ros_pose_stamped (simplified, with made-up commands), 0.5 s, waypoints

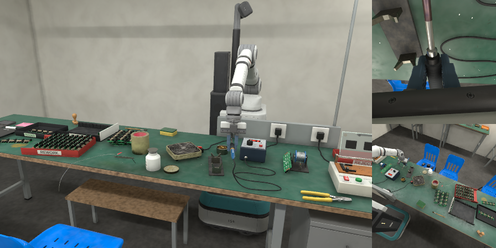R 18 -708 107, 3 -22 -98, 99 15 0, 19. Base. Camera 120 -1837 569, -26 92 -30, 96 27 0
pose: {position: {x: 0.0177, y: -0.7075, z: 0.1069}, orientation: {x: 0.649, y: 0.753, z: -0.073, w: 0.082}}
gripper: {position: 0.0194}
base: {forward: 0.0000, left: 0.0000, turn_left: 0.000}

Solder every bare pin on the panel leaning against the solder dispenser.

pose: {position: {x: 0.1408, y: -0.6785, z: 0.1138}, orientation: {x: 0.692, y: 0.714, z: -0.076, w: 0.077}}
gripper: {position: 0.0003}
